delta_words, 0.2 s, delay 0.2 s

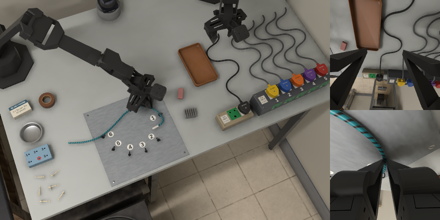R 6 1336 630, 39 91 -16, 42 -2 91, 5. L 261 1192 844, 4 100 -7, 89 0 46, 66. Camera 1359, 4 91 42, 100 -5 0

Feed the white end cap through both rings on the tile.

R right 17 up 1 near 4 cw 12 open 34
